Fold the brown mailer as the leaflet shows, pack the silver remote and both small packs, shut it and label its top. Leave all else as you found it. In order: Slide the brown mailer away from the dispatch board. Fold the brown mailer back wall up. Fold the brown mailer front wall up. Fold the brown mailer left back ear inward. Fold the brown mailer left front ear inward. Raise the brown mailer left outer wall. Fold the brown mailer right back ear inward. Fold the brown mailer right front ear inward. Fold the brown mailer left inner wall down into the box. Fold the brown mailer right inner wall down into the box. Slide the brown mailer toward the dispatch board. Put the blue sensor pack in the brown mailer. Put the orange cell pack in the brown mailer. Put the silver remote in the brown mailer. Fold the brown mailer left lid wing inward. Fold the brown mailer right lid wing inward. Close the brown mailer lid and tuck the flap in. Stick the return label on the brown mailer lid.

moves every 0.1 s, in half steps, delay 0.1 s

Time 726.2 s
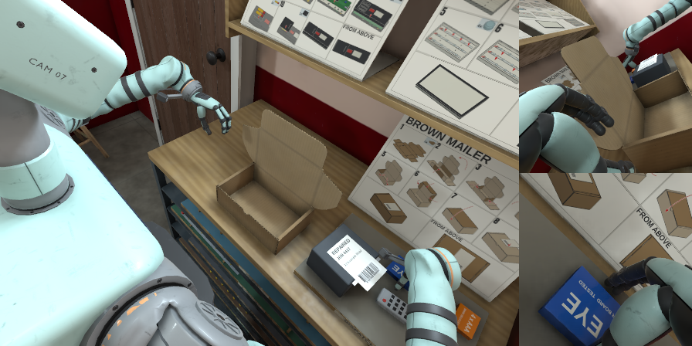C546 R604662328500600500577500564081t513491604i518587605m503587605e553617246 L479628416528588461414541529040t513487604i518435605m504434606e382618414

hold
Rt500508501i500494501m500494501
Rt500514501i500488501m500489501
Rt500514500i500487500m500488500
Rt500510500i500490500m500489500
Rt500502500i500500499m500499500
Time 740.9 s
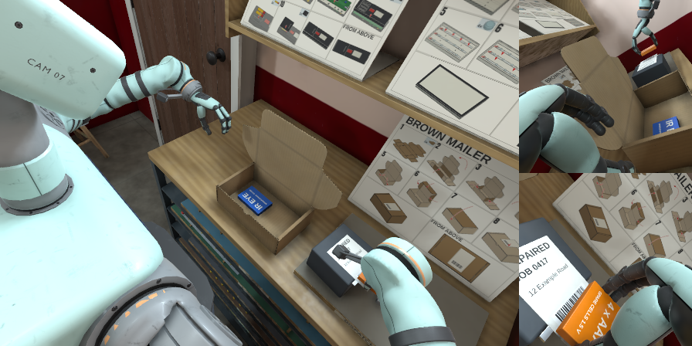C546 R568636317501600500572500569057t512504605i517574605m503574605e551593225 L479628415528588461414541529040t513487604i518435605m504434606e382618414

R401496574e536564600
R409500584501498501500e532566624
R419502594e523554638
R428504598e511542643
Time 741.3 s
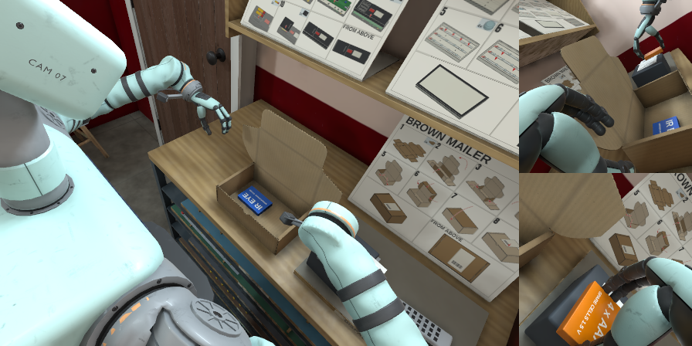C546 R547637334500600500572500570057t512504605i517574605m503574605e558605246 L479629416528588461414541529040t513487604i518435605m504434606e382618414

R431506601e497532640 L499496499500500500500
R433510599501498501500e482528634
R436518597e470528622 L497496497
R441530588
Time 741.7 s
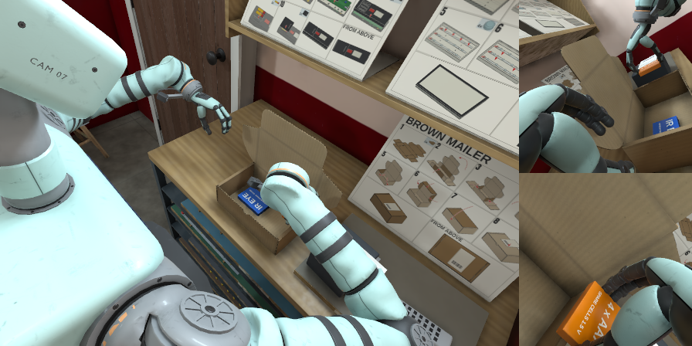C546 R532639357500600500571500570057t512504605i517574605m503574605e558612277 L479629416528588461413541529040t513487604i518435605m504434606e382618414

R461556560
R480582528
R494590506
R501584496
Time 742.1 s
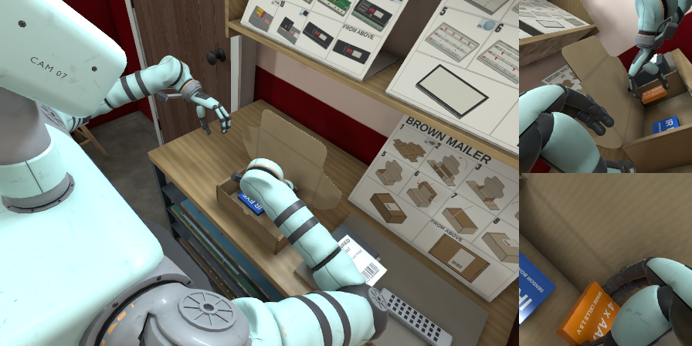C546 R524654369500600500571500570057t512504605i517574605m503574605e550621291 L478628416528588461413541529040t513487604i518435605m504434606e382618414

R501562493
R501536496
R503516497500500500500
hold
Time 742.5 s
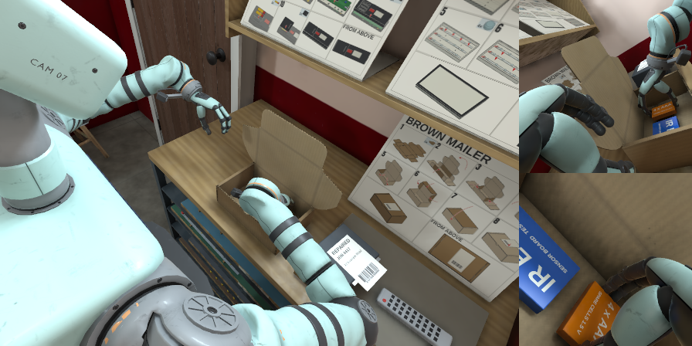C546 R524665369500600500571500570057t512504605i517574605m503574605e547627288 L478628416528588461413541529040t513487604i518435605m504434606e382618414

Rt502519499i500490500
hold
hold
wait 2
R501498496
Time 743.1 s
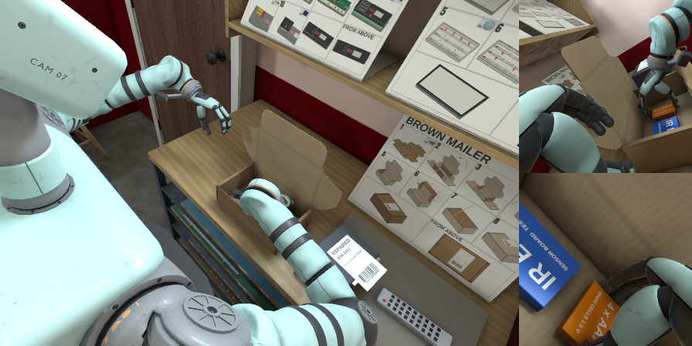C546 R524666368500600500571500570057t513504605i518574605m503574605e547627288 L478628416528588461414541529040t513487604i518435605m504434606e382618414

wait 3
Rt500510500i500495500m500496500
Rt499500500i500499500m500499500
Rt500499500i500501500m500501500
Rt500499500i500502500m500502500
Rt500499500i500503500m500503500
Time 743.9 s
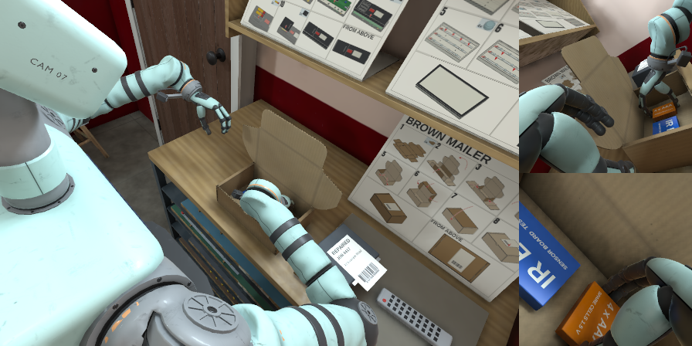C546 R525666368500600500571500570060t513502605i518574605m503574605e547627287 L478628416528588461414541529040t513487604i518435605m504434606e382618414

Rt500498500i500503500m500503500
Rt500492500i500507500m500508500
Rt500494500
Ri500505500
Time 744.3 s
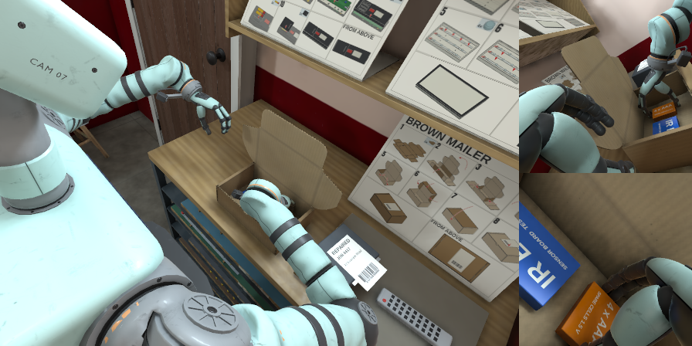C546 R525666368500600500571500570071t513497605i518580605m503580605e547627287 L478628416528588461414541529040t513487604i518435605m504434606e382618414

hold
hold
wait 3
R500478497
R500448497e511478511
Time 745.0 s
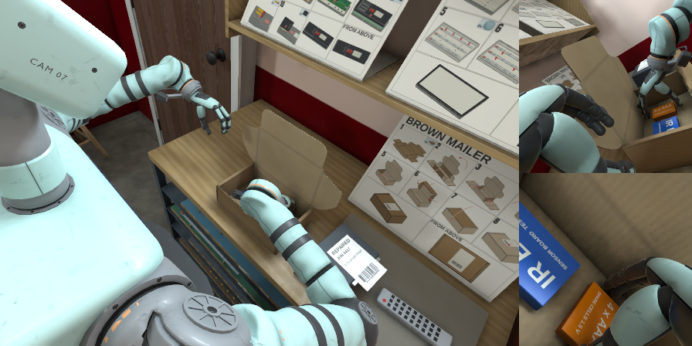C546 R525666368500600500571500570076t513495605i518584605m503584605e547627287 L478628416528588461414541529040t513487604i518435605m504434606e382618414

R500424497e516468518
R500410497e516464521
R513412482
R532426456
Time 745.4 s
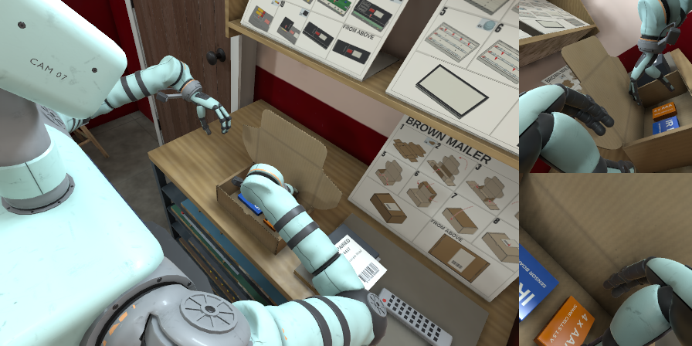C546 R525649368500600500571500570076t513495605i518584605m503584605e551619290 L478628416528588461414541529040t513487604i518435605m504434606e382618414

R552446430500498500500
R566468413
R572482405499498501500
R574484402499496501500
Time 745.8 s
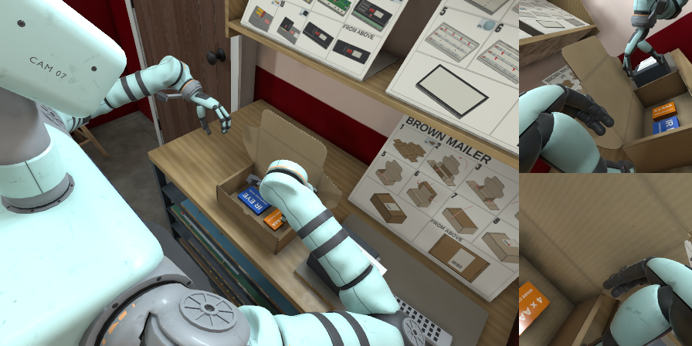C546 R537639352500600501570500571076t513495605i518584605m503584605e559612269 L478628416528588461414541529040t513487604i518435605m504434606e382618414

R573486403499496499500
R576490406499498499500e488462370
R580494410499498499500e477456379
R584498415499498499500e470450388
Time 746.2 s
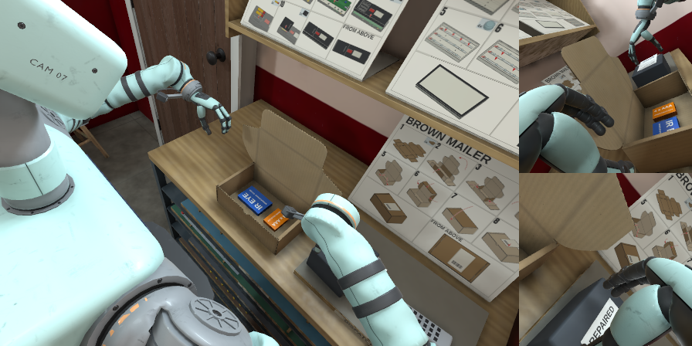C546 R552637334500600501568500573076t513495605i518584605m503584605e558606246 L478628416528588461414541529040t513487604i518435605m504434606e382618414

R589504422500498500500
R593514429500498500500
R596520434499496499500
R599524440
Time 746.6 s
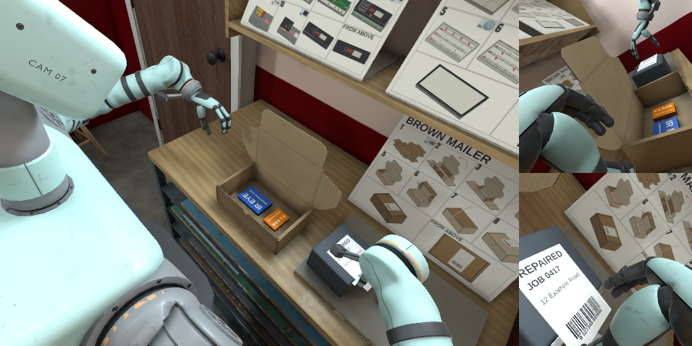C546 R572639317499600500567500574076t513495605i518584605m503584605e551595225 L478628415528588461414541529040t513487604i518435605m504434606e382618414

R600526444500498500500e487508485
R599528446e491518492
R575524459500498497500
R534510480
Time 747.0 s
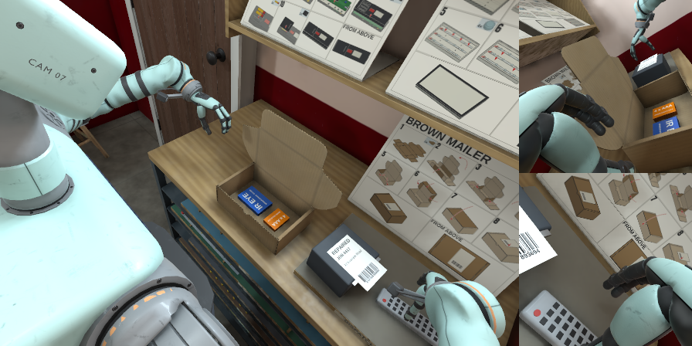C546 R596646303499600500565500576076t513495605i518584605m503584605e548595220 L479628416528588461413541529040t513487604i518435605m504434606e382618414

hold
hold
hold
hold
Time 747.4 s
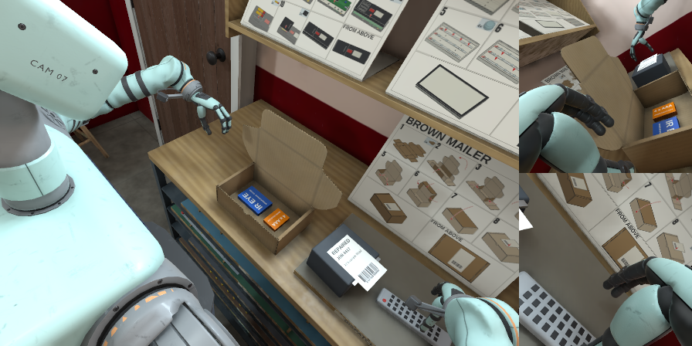C546 R599646302500600500565500576076t513495605i518584605m503584605e548595220 L479628415528588461413541529040t513487604i518435605m504434606e382618414

hold
R496498501
hold
hold
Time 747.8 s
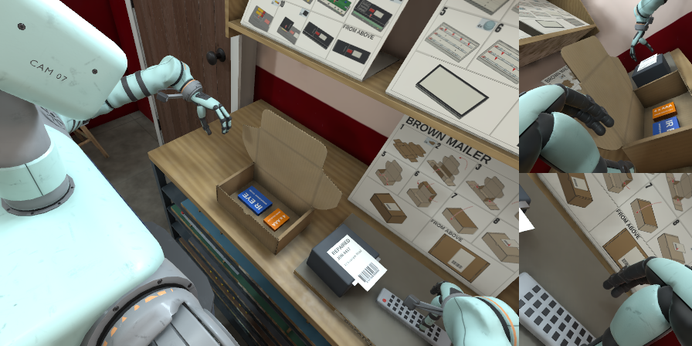C546 R599647303500600500565500576076t513495605i518584605m503584605e548595220 L479628415528588461413541529040t513487604i518435605m504434606e382618414

R497496500
hold
R497502500t500502500i500498500m500497500
R493526499t500504500i500495500m500495500
R490548499t500504500
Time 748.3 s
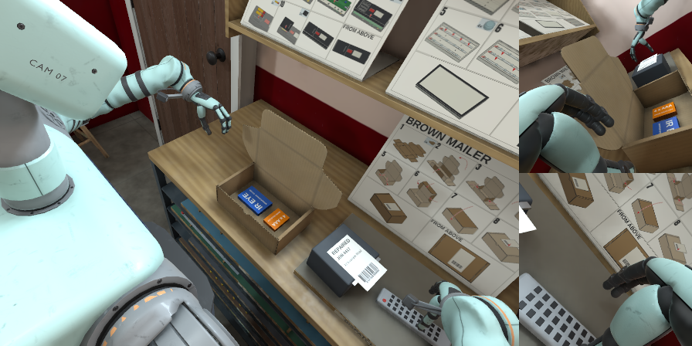C546 R598648303500600500565500576074t513496605i518582606m503583605e548595221 L479628416528588461413541529040t513487604i518435605m504434606e382618414

R490554499t500501500i500499500m500499500
R492548500500498500500t500508501i500496501m500497500
R494536500t500501500i500499500m500499500
R497524500t500508500i500494500m500497500
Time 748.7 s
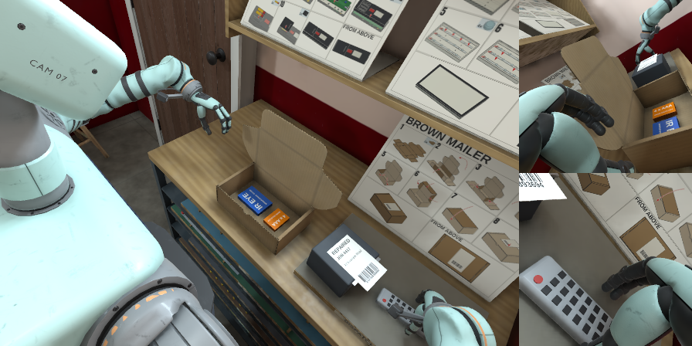C546 R597659303500600500564500577065t513501605i518578606m503579605e547603221 L479628415528588461413541529040t513487604i518435605m504434606e382618414

R499510499t500513500i500491500m500495500
Rt500499500i500501500m500499500
Rt500494499m500501500
Ri500506499m500503500
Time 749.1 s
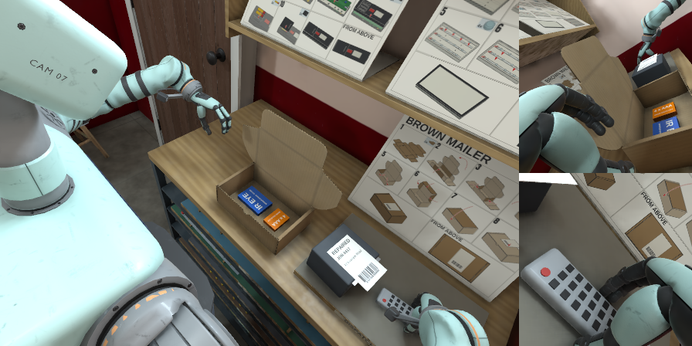C546 R597662303500600500564500577054t513508605i518573606m503576605e546605222 L479628416528588461413541529040t513487604i518435605m504434606e382618414

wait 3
R499496499
hold
hold
R494472503
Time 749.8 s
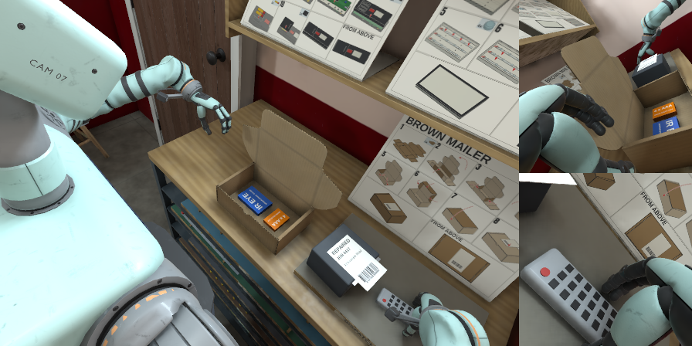C546 R597662303500600500564500577065t513500604i518578605m503578605e546605222 L479628416528588461413541529040t513487604i518435605m504434606e382618414

R487450507
R469474523500502500500
R454510538
R466524528
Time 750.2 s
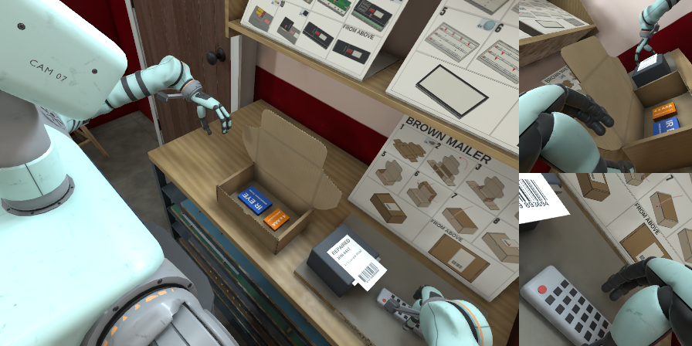C546 R592657306500600500565500576065t513500604i518578605m503578605e547604222 L478628415528588461413541529040t513487604i518435605m504434606e382618414

R489526509
R499516499
hold
hold
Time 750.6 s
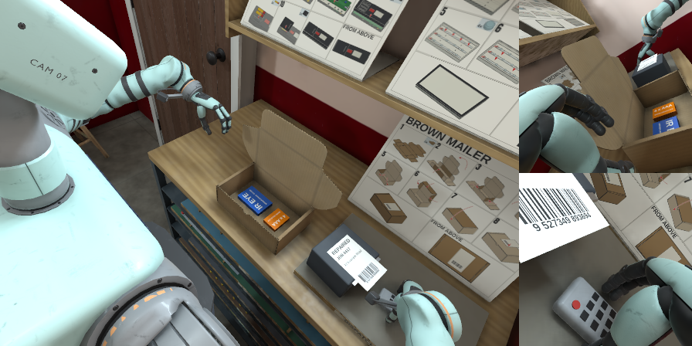C546 R590662309500600500565500576065t513500604i518578605m503578605e547607223 L479628416528588461413541529040t513487604i518435605m504434606e382618414

hold
R501470496
R508450491
R528474474
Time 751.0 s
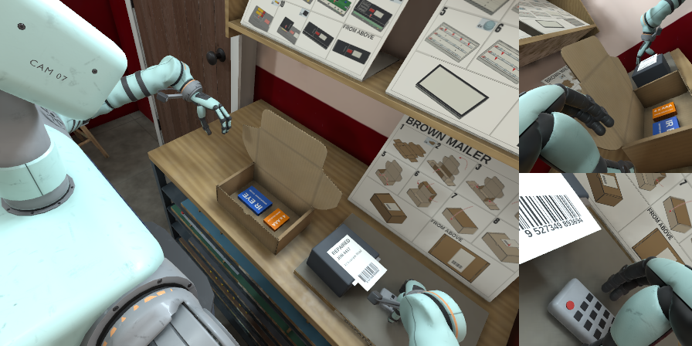C546 R590658308500600500565500576065t513500604i518578605m503578605e547605223 L479628416528588461413541529040t513487604i518435605m504434606e382618414

R542510463
R530526473
R510526490
R500516497
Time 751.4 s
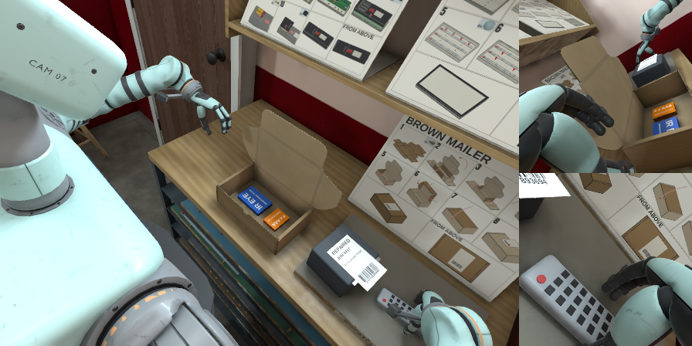C546 R597661303499600500565500576065t513500604i518578605m503578605e547604222 L479628415528588461413541529040t513487604i518435605m504434606e382618414

R497502500
hold
hold
Rt500504500i500496500m500497500
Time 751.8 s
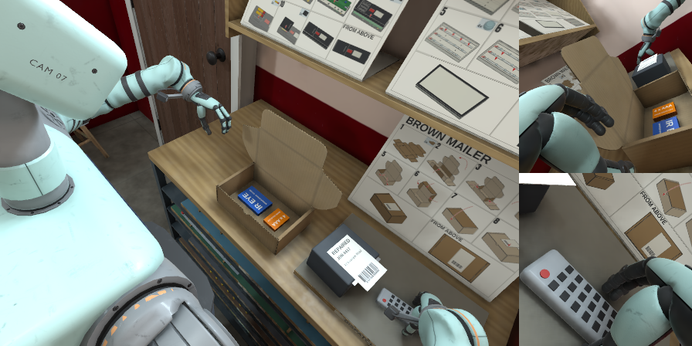C546 R597662303500600500565500576065t513500604i518578605m503578605e547604222 L478628416528588461413541529040t513487604i518435605m504434606e382618414

Rt500510500i500490500m500492500
Rt500514500i500487500m500488500
Rt500513500i500488500m500488500
Rt500505500i500495500m500493500
Rt500503500m500495500
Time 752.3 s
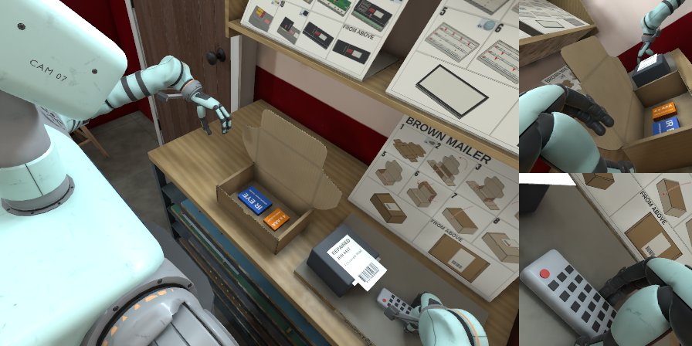C546 R597662303500600500565500576040t513513604i518565605m503566605e547604222 L479628416528588461413541529040t513487604i518435605m504434606e382618414

Ri500497500m500500499
Rt501511499i500493499m500498499
Rt501518497i500488498m500495499
Ri500488498m500494499
Rt501519496i500486498m500492499
hold
Ri499486497
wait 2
R499456499e503480494 Lt500503500i500497500m500497500
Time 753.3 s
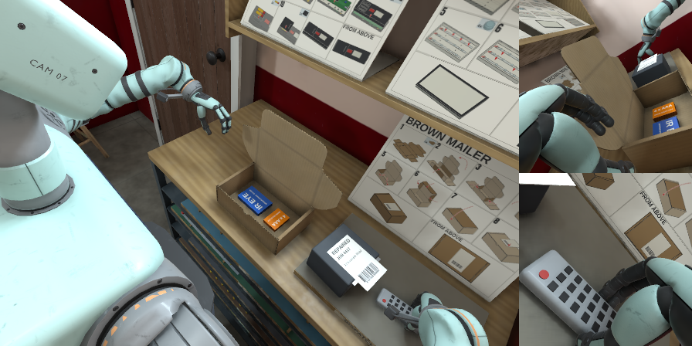C546 R597662303500600500565500576037t513514605i517563605m503564605e547604222 L479628416528588461413541529040t513487604i518435605m504434606e382618414

R499416499
R496402499 Li500497500
R489404503 L497496500499500499500
R462420519 L499492504490496493500
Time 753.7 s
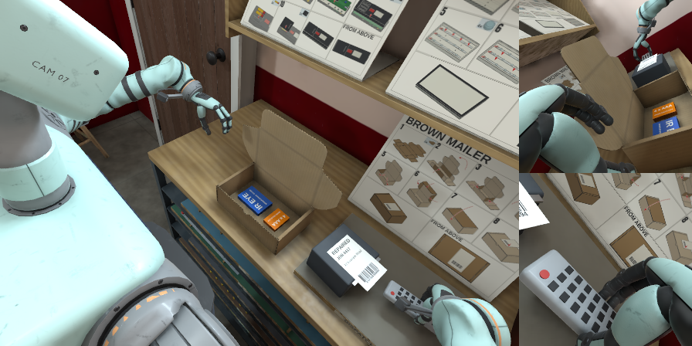C546 R597648303500600500565500576037t513514605i517563605m503564605e548595220 L479628415528588461413541529045t513489604i518432605m504432606e382618415

R434438536 L501486507480492489500
R411462547500502500500 L501482507473490485500
R397482556500504500500 L503480508470490482500
R396492563e526538542 L504480510469488480500
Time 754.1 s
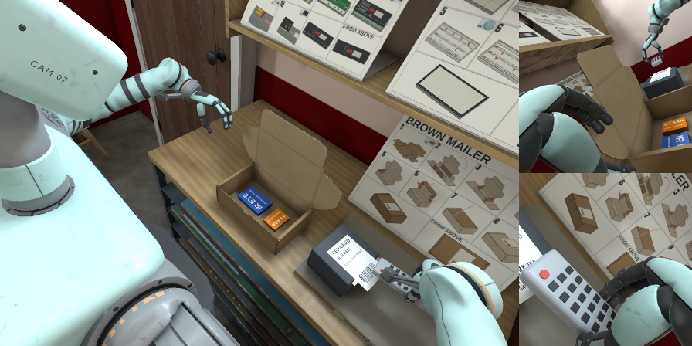C546 R584635310500600500565500576037t513514605i517563605m503564605e549586221 L479626416537579452416551519045t513490604i518432605m504431605e382621413

R400496567501502501500e531556559 L509480508470488482500
R404498571501502501500e534562582 L513482507474490483500
R407500577501502501500 L517482506480492486500
R411502584501504501500 L518482504483494489500
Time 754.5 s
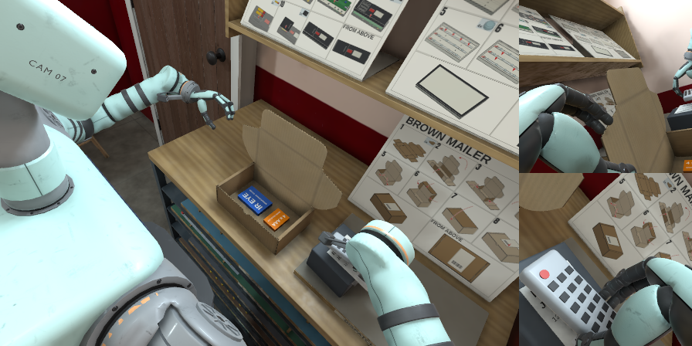C546 R559635327501600500567500574037t513514605i517563605m503564605e557600239 L483621419552559439424565498045t513490604i518432605m504431605e385629408

R417504587 L518484504486494492500
R420506590500502500500 L521484504487494493500
R421508591500502500500 L523484503489496492500
R424508591500502500500e485530634 L523484503489496492500
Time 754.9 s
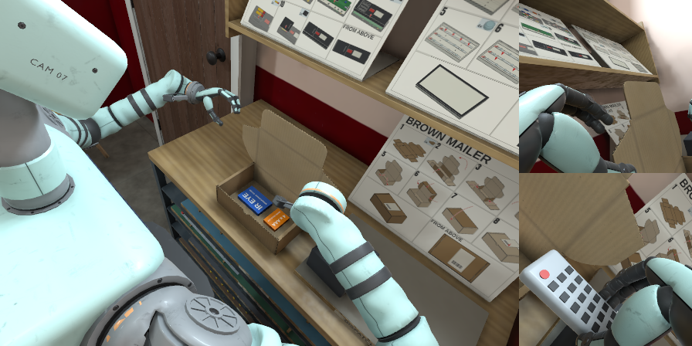C546 R543636344500600500569500572037t513514605i517563605m503564605e561607262 L487618420558550436428568489045t513490604i518432605m504431605e388631407

R426508590501502501500e473524627 L524482501487494493500
R424508591501504501500e464516622 L524482501487494493500
R426514587 L524484498489494492500
R440538570 L531488488490496493500
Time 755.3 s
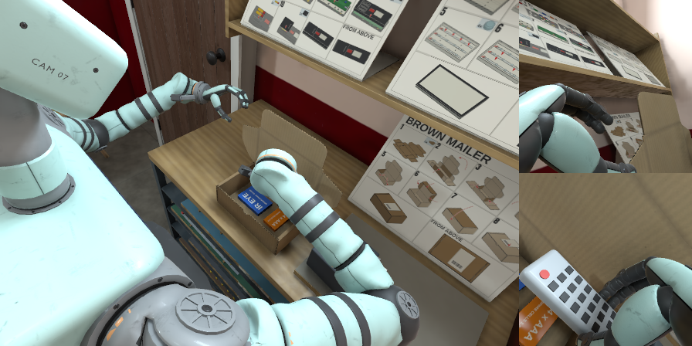C546 R524639368500600499571500571037t513514605i517563605m503564605e552612297 L493614421563539433433571478045t513490604i518432605m504431605e394634406

R458564548501502501500 L538490476493498496500
R480582523 L539492466
R496586501 L534494463
R503564494 L520496474
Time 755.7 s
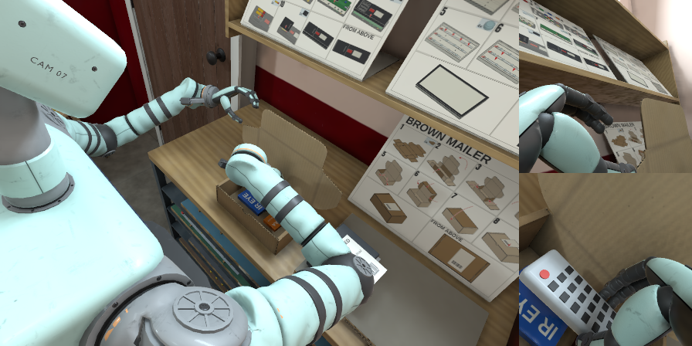C546 R516652377500600499572500570037t513514605i517563605m503564605e545619303 L500613417565534432435572474045t513490604i518432605m504431605e399636405

R503538494 L507496487
R501522496
R500514497
hold
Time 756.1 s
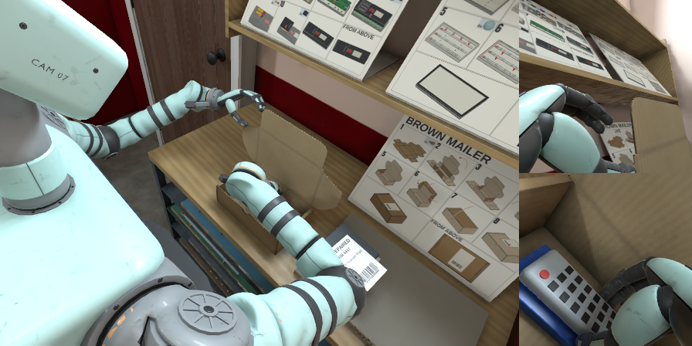C546 R516663377500600500571500570037t513514605i517563605m503564605e544624300 L503612414565534433435572474045t513490604i518432605m504431605e400636405

hold
hold
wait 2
L501496496
hold
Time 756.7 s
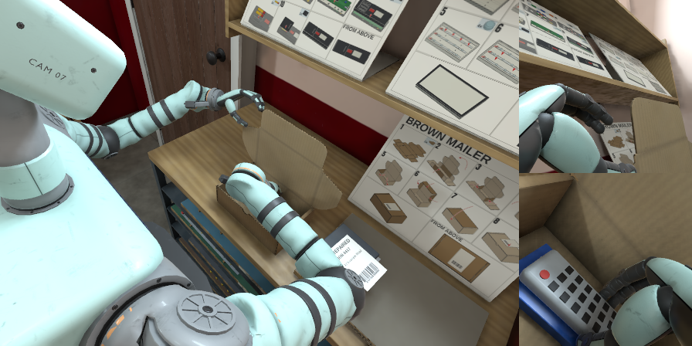C546 R516663377500600500571500570037t512514605i517563605m503563605e544624300 L503613414565534433435572474045t513490604i518432605m504431605e400636405

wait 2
R500506497
hold
R501508496500500500500
L501498499
R501510496
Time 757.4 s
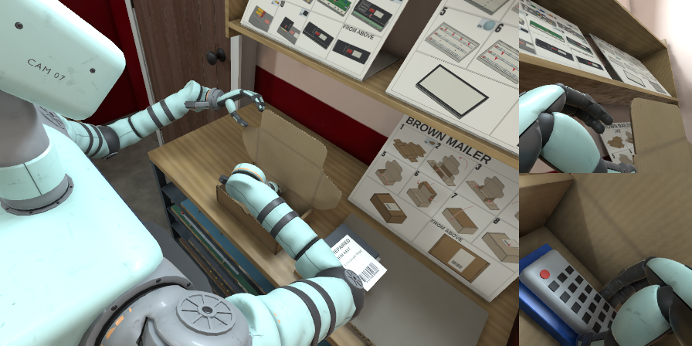C546 R516663377500600500571500570037t512514604i517563605m503563605e544624300 L503612414565534433435572474045t513490604i518432605m504431605e400636405

hold
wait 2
L517498480
L534496463500498500500
R501510496 L541496456
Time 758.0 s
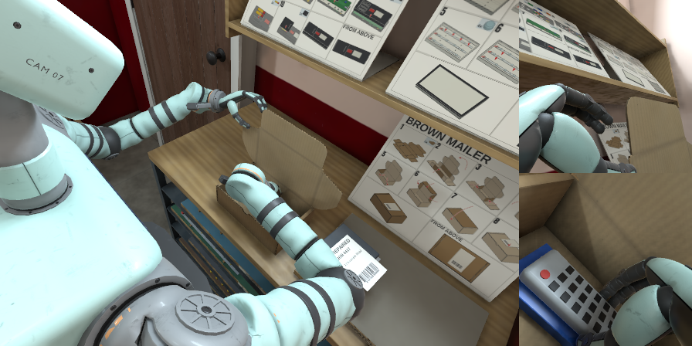C546 R516663377500600500571500570037t512514604i517563605m503563605e544624300 L506613411565534433435572474045t513490604i518432605m504431605e401637405

L539496457501500499500
L529496467508504491500
L518498479517508483500
L510498487522512477500
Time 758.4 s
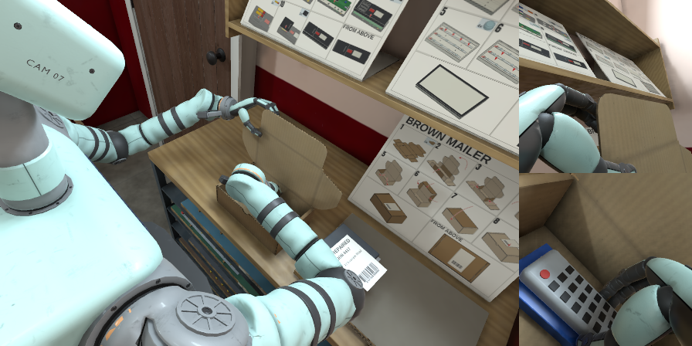C546 R516663377500600500571500570037t512514604i517562605m503563605e544624300 L514612403566534433440578481045t513490604i518432605m504431605e409640401

L504496493525512474500
L500498494527508473500
Rt502520496i500488498m501495499 L496500490530506473500
L493500487530502473500
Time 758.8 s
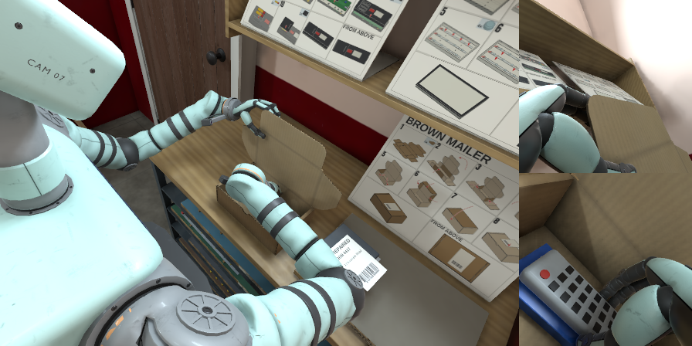C546 R516663377500600500571500570037t512514604i517562605m503563605e544624300 L514613402568534435454589499046t513490604i518432605m504431605e415641399

L490502487530498473500
L490504487531498474500
L493506487531498474500t497500500
L493508487531496474500
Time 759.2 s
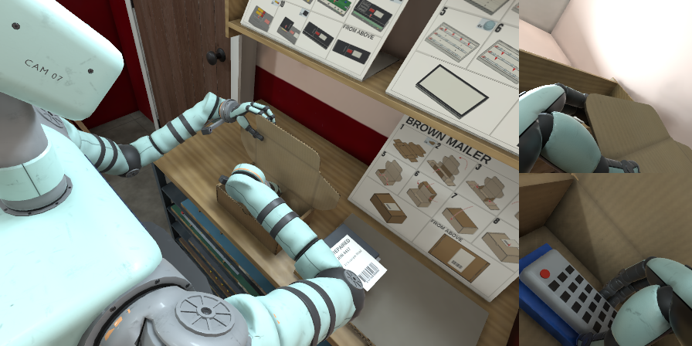C546 R516663377500600500571499570037t512514604i517563605m504564605e544624300 L512613400575534444473594520045t516489604i517430605m504431605e417644395

L494510486532494476500t494502500e499508487
L496512484534496477500t492503500
L497512486535498479500i501503500
L499510487535500479500t491505500
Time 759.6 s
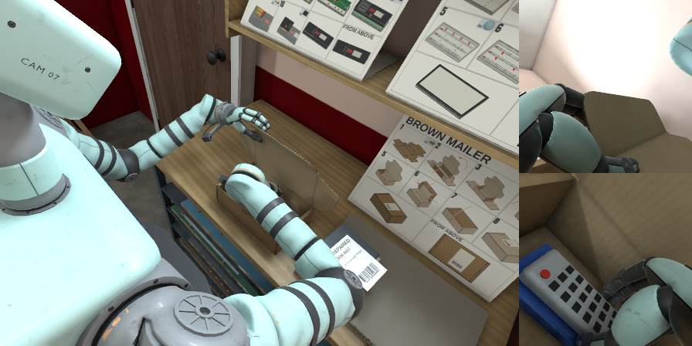C546 R516663377501600500572499570037t512514604i517563605m504564605e544624300 L509615397583532454488590542043t516486604i517430605m504431605e416645392

L500510489537502480500t491507500i501503500
L501510490537504480500t490508500
L500510492535506479500t490509500
L501510493535510479500t490510500
